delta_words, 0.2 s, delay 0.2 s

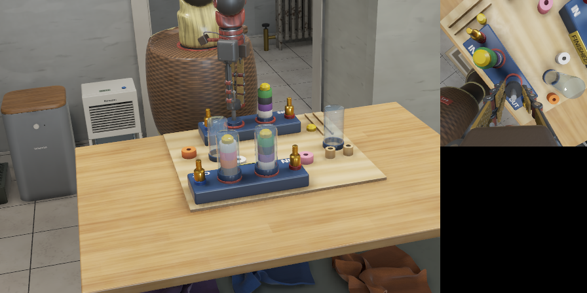R 2 646 1631, -1 100 0, -34 0 -94, 38. Base. Camera 769, -2 44 90, 100 6 0

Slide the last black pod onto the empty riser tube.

R down 38 tipaway 0 close 3 B500500500
